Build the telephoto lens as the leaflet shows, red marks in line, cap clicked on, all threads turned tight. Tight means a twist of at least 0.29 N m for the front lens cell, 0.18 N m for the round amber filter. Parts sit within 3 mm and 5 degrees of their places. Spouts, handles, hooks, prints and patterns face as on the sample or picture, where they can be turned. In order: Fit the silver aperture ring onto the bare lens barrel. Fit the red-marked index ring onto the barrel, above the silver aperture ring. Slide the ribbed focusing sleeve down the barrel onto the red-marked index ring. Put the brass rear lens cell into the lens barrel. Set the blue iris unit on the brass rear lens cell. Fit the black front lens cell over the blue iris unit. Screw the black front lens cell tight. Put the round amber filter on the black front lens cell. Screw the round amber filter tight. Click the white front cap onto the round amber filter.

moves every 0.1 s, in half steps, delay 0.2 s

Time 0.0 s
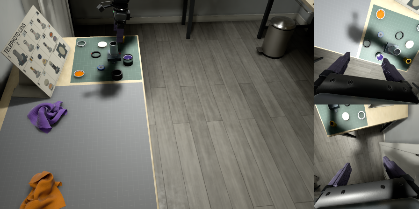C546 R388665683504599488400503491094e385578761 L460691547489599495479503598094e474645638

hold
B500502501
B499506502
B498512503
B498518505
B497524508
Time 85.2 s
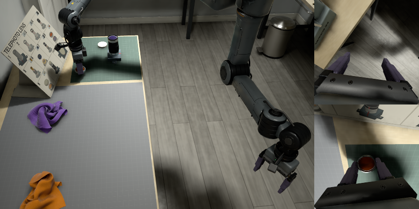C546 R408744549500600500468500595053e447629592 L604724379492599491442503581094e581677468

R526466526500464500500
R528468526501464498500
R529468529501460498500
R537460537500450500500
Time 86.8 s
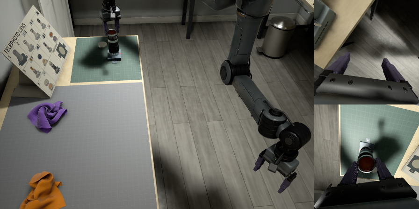C546 R447714589500600500412500452053e467601645 L604724379492599491441503581094e581677468

hold
hold
hold
R498506499498500499500
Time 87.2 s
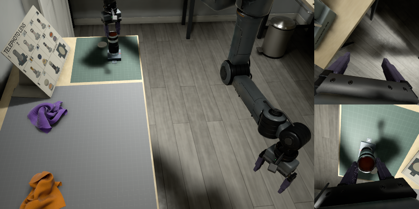C546 R447717589500600500413500450053e466601645 L604724379492599491442503581094e581677468

R498512499
R500510500499500497500
R500508500
hold
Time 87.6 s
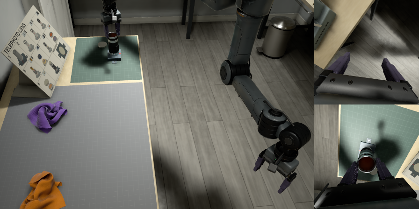C546 R447718589500600499413500450053e466602644 L604724379492599491442503581094e581677468

hold
R500502500500526500500
R500502500500554500500
R500502500500576500500
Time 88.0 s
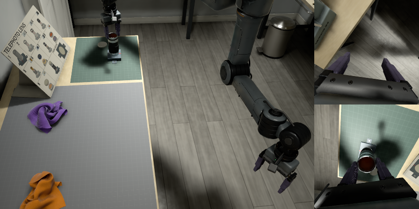C546 R447719589501600499413501450053e466602644 L604724379492599491442503581094e581677468

R500502500502594501500e496496499
R500502500502602501500
R500502500500604500500
R500502500500604500500
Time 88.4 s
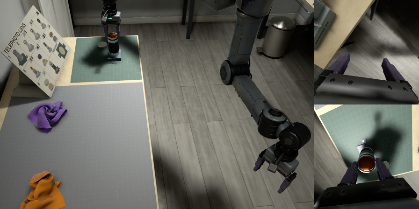C546 R447719589500600499401501513053e466602644 L604724379492599491442503581094e581677468

R500502500500602500500
R498502499500602500500
R498502499500604500500
R498502499500604500500
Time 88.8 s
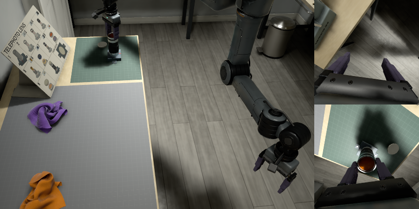C546 R447719589500600499432501573053e466602645 L604724379492599491442503581094e581677468

R498502499500604500500
R498502499500604500500e495498496
R498502499502602501500
R498502499502602501500
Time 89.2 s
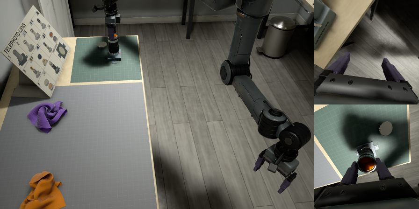C546 R447719589499600500514501599053e467603645 L604724379492599491442503581094e581677468

R498502499500604500500
R498502499500604500500
R498502499500602500500
R498500499500602500500
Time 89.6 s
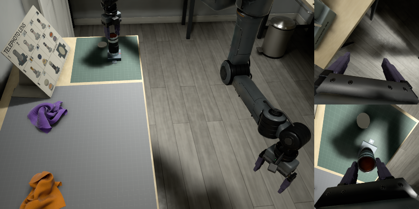C546 R447719589499600500574500568053e466603644 L604724379492599491442503581094e581677468

R498500499500604500500
R498500499500602500500
R498500499500602500500e497500497
R498500499500602500500
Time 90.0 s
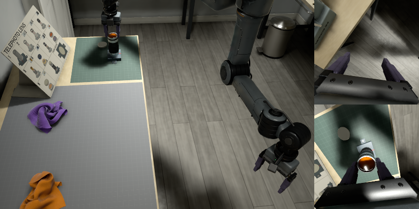C546 R447719589500600501599500485053e466604644 L604724379492599491442503581094e581677468

R498500499500602500500
R498500499500604500500
R498500499500602500500
R498500499500602500500
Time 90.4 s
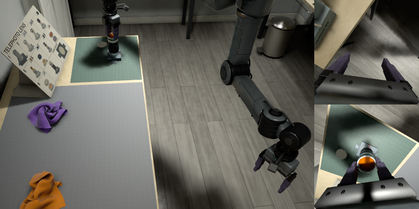C546 R447719589501600501559500420053e466604644 L604724379492599491442503581094e581677468

R498500499500598500510e498496499
R498500499500574500500
R498500499500546500500
R498500499500522500500
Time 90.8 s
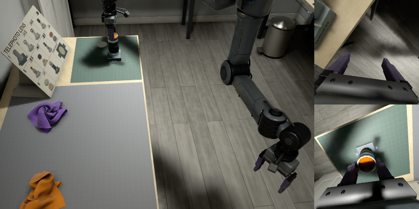C546 R447719589501600500496500400053e467604644 L604724379492599491442503581094e581677468

hold
R502500501500500500500
hold
hold
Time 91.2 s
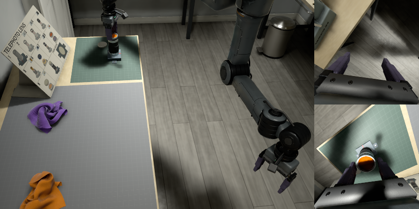C546 R447719589501600500474500403063e466604644 L604724379492599491442503581094e581677468

hold
R500500500500476500500
R500500500499446502500
R500500500499422502500
R500500500500404500500
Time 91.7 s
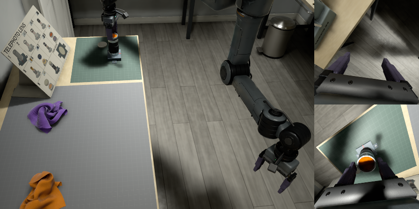C546 R447719589501600500482500402063e467604644 L604724379492599491442503581094e581677468

R500500500500396500500
R500502500499396502500
R500502500499396502500
R500500500500394500500e495496496
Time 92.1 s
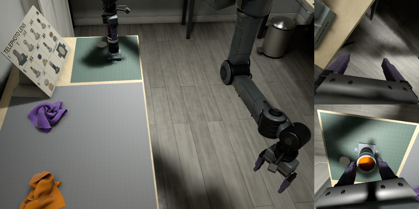C546 R447719589500600500549500413063e467604645 L604724379492599491442503581094e581677468

R500500500500394500500
R498498499500396500500
R501500503500396500500
R500500500500394500500
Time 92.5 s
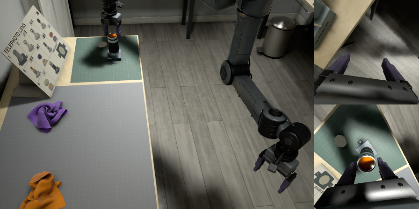C546 R447719589500600500597500476063e466604644 L604724379492599491442503581094e581678468

R500500500500394500500
R500500500500396500500e496494499
R500500500500396500500
R498500499500394500500
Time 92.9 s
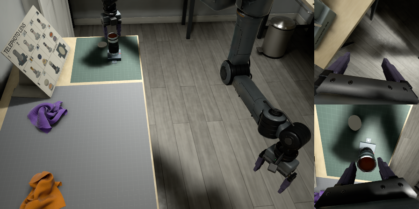C546 R447719589500600500584500554063e466604644 L604724379492599491442503581094e581678468

R500500500500394500500
R500500500500396500500
R500500500500396500500
R500500500500396500500
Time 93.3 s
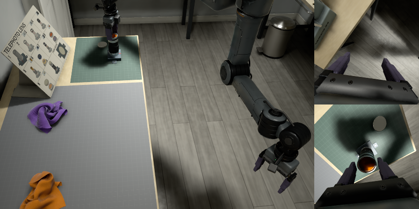C546 R447719589500600500529500596063e466603644 L604724379492599491442503581094e581677468

R500500500500394500500e496494499
R500500500498394499500
R500500500498396499500
R502500501500396500500
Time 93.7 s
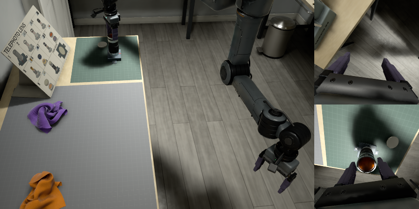C546 R447719589500600500442500582063e465603644 L604724379492599491442503581094e581677468

R500500500500394500500
R500500500500396500500
R500500500500396500500e496494499
R500500500500400500500
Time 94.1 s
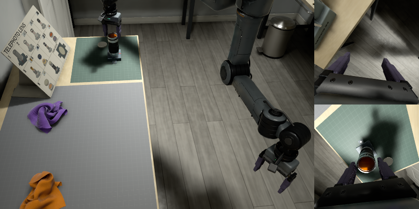C546 R447719589500600500403500524063e465603644 L604724379492599491442503581094e581677468

R498500499500424500500
R502500501500452500460
R500500500500474500460
R500500500500490500460
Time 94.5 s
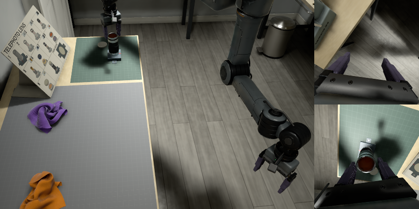C546 R447719589500600500416500446063e465602643 L604724379492599491442503581094e581677468

hold
R500500500500504500500
R500500500500524500460
R498500499500550500490
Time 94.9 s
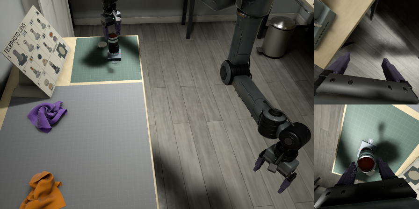C546 R447719589500600500423500436056e465602643 L604724379492599491442503581094e581677468

R498500499500578500490
R498500499500598500490
R498500499499604502500e500498500
R498500499499604502500
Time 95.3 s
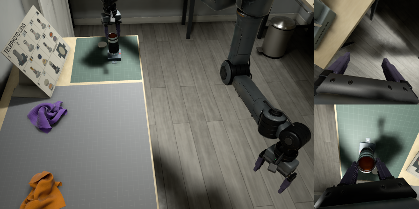C546 R447719589500600500405500468053e465602644 L604724379492599491442503581094e581677468

R498500499500606500500
R498500499500606500500
R498500499500606500500
R498500499500606500500
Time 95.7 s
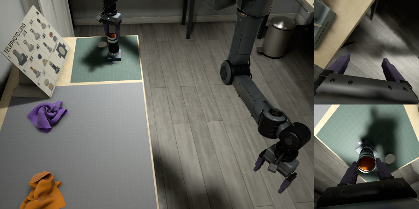C546 R447719589500600500407500537053e465602644 L604724379492599491442503581094e581677468

R498502499500606500500
R498502499500606500500
R498502499502606501500e496498499
R498502499502606501500
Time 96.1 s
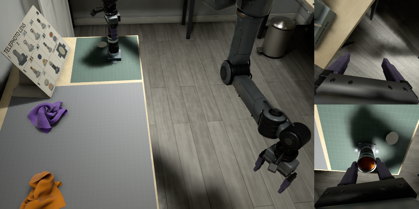C546 R447719589501600500464500593053e466603644 L604724379492599491442503581094e581677468

R498502499500606500500
R498502499500606500500
R498502499502606501500
R498502499502606501500
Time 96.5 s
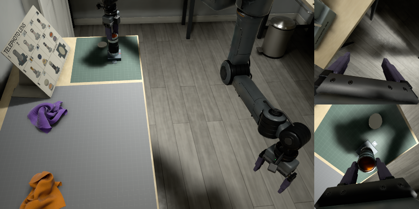C546 R447719589500600499552500585053e466603644 L604724379492599491442503581094e581677468

R498502499500606500500
R498502499500606500500e495498496
R498502499500606500500
R498502499500606500500
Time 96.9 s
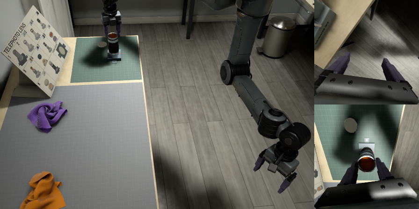C546 R447719589500600500598500520053e467604645 L604724379492599491442503581094e581677468

R500502500500606500500
R500502500500606500500
R500502500500606500500
R500502500500606500500
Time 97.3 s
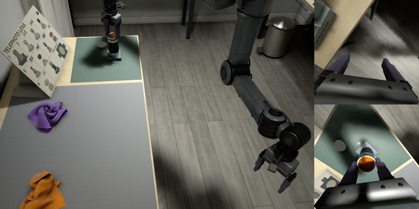C546 R447719589500600500587500451053e467604644 L604724379492599491442503581094e581678468

R500502500500606500500
R500502500500600500510
R500502500500576500500e498498499
R500502500500548500500
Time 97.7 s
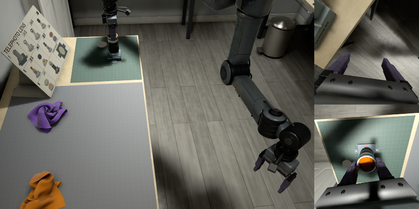C546 R447719589500600500524500403053e467605645 L604724379492599491442503581094e581678468

R500502500500522500500
hold
hold
R500500500500500500500
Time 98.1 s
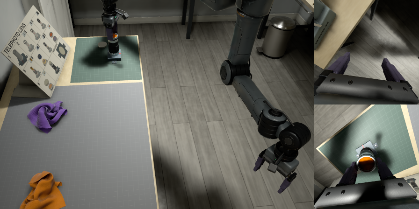C546 R447719589500600500474500403063e467605645 L604724379492599491442503581094e581678468

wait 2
R500500500500474500500
R500500500500446500500
R500500500500422500500
R502500501500404500500
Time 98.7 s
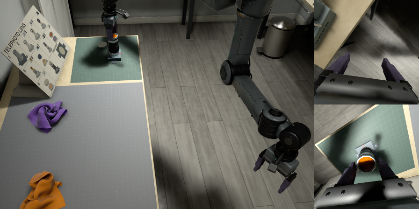C546 R447719589500600500487500401063e467605645 L604724379492599491442503581094e581678468

R502500501500396500500
R500500500500396500500e496494499
R498500499500396500500
R498500499500394500500
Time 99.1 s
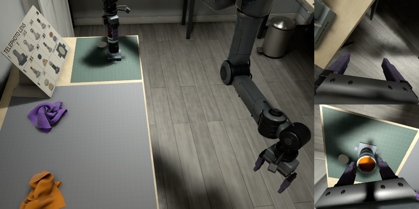C546 R447719589500600500557500418063e467605645 L604724379492599491442503581094e581678468

R502500501500394500500
R500500500500394500500
R498500499500396500500
R500500500500396500500
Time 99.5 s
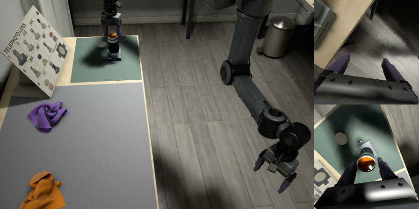C546 R447719589500600500599500485063e466604644 L604724379492599491442503581094e581678468

R500500500500394500500e496494499
R500500500500394500500
R498500499500396500500
R502500501500396500500
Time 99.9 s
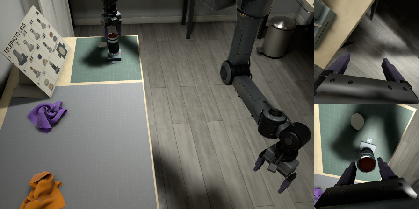C546 R447720589500600500585500553063e466604644 L604724379492599491442503581094e581678468

R500500500500394500500
R499500502500394500500
R500500500500394500500e496494499
R500500500500396500500
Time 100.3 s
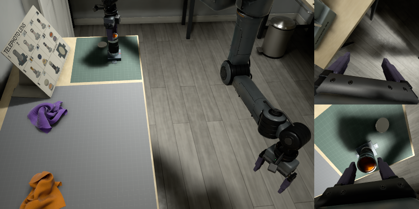C546 R447719589500600500510500600063e466603644 L604724379492599491442503581094e581678468

R498500499500396500500
R502500501500394500500
R502500501500394500500
R500500500500396500500
